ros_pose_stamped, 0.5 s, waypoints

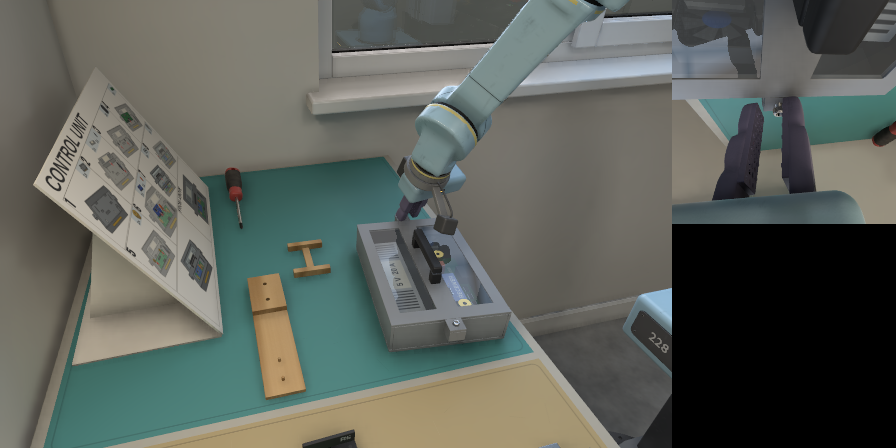R 457 -339 70, 14 -33 -93, 96 26 5, 16. Base. Camera 738 264 495, -21 -80 -57, -97 25 1
pose: {position: {x: 0.4570, y: -0.3389, z: 0.0704}, orientation: {x: 0.600, y: 0.779, z: -0.091, w: 0.159}}
gripper: {position: 0.0159}
base: {forward: 0.0000, left: 0.0000, turn_left: 0.000}

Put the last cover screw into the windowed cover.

pose: {position: {x: 0.4621, y: -0.3449, z: 0.0677}, orientation: {x: 0.614, y: 0.789, z: -0.002, w: 0.000}}
base: {forward: 0.0000, left: 0.0001, turn_left: 0.000}
